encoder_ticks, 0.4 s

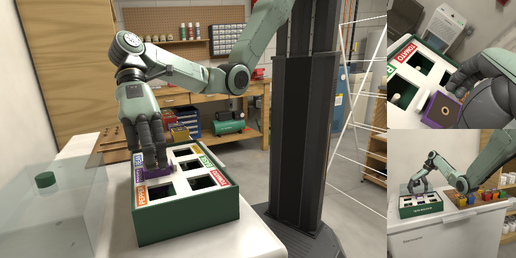R joints 12 34 80 37 -101 -61, 691 6 106, -1 3 -100, 47 88 2, 63, tips 19 15 149, 31 97 150, 8 97 150, -14 49 72. Torso joints 678. Base. Camera 915 393 297, -63 -71 -30, -73 68 -8
2181,2435,2963,2474,903,1348,63,19,15,149,31,97,150,8,97,150,-14,49,72,678,0,0,2048

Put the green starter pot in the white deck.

2257,2363,3112,2468,861,1431,65,20,15,149,31,98,150,8,98,150,-14,49,78,678,0,0,2048
